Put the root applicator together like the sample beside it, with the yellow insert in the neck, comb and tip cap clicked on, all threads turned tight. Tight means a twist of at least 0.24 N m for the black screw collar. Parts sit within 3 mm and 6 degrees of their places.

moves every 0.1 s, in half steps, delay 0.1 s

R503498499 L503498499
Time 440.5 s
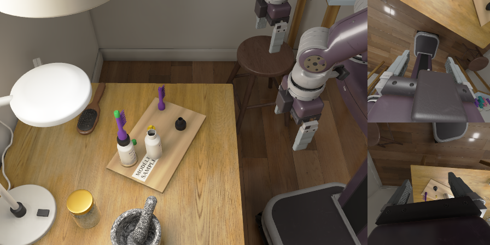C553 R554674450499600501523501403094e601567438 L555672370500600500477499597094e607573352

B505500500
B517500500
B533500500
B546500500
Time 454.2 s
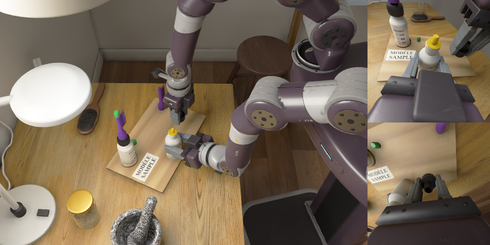C553 R490732428498600500548501588035e515613428 L484736406426539555560500580047e541647367

R487418434499452497500
R486424427498454499500
R487442423498460499500
R488464426498468499500
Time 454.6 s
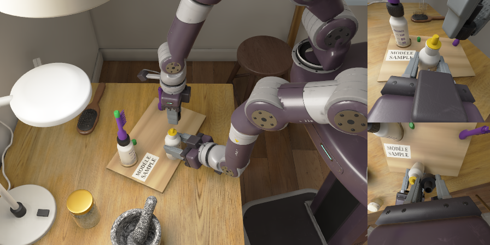C553 R487716414499600500516500599035e522600420 L484736406426539555560500580047e541647367

R491492448500480500500
R497514473500490500500
R501514492
hold
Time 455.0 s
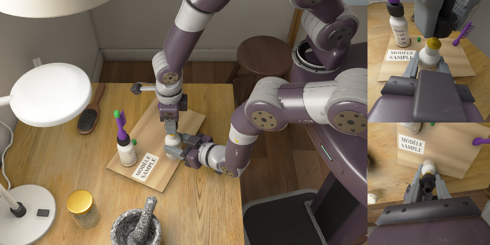C553 R485715405499600500503500600035e523600413 L484736406426539555560500580047e541647367

hold
hold
hold
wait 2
R504512499
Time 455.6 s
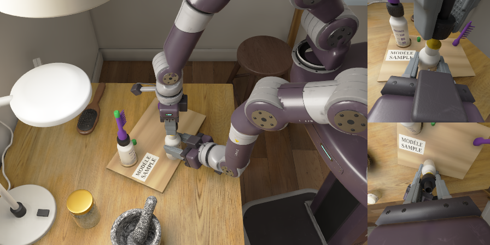C553 R485715405499600500503500600035e523600413 L484736406426539555560500580047e541647367

R504524499
R504522499
R503514499
R503512499
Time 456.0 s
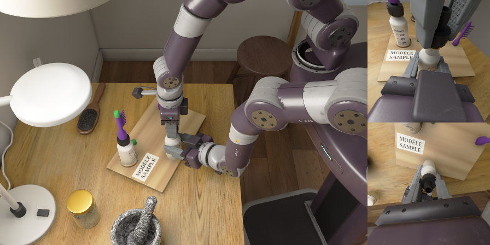C553 R486719405499600500503500600035e521603413 L484736406426539555560500580047e541647367

R503514499
hold
R503504499
hold
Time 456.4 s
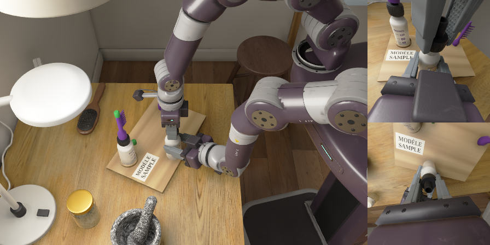C553 R486721405499600500503500600035e520604413 L484736406426539555560500580047e541647367

hold
R501498498
R501494498
hold
R502496501
R502500501
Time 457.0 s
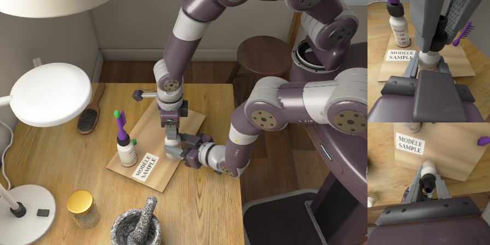C553 R486721405499600500503500600035e520604413 L484736406426539555560500580047e541647367

R503502499
R501500498
R501500498
hold
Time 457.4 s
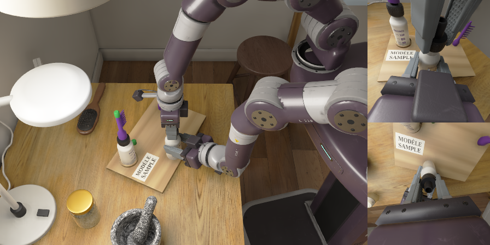C553 R485722405499600500503500600035e520605413 L484736406426539555560500580047e541647367

R505500498
R504498499
R504498501
R502500501
